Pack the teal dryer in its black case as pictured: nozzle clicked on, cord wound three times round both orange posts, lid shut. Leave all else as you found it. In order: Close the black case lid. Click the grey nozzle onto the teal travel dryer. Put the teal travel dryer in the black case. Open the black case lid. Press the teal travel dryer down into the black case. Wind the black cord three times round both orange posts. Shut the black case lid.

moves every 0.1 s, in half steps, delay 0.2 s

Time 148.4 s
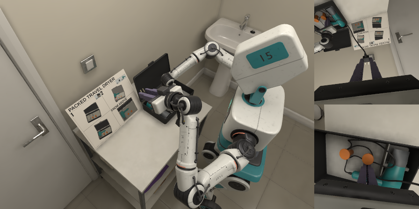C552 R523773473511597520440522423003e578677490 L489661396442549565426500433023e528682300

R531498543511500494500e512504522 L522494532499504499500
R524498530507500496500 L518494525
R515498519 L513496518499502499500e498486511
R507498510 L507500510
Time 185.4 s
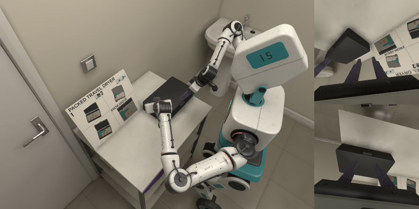C552 R545737457465591524442499418068e605652503 L496724429481571568404500473042e520692310

hold
hold
hold
hold
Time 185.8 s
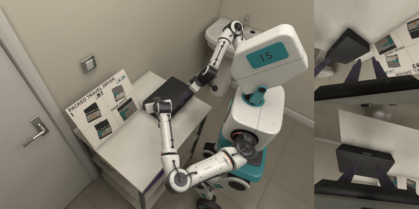C552 R545737457465591524442499418068e605652503 L496724429481571568404500473042e520692310

done
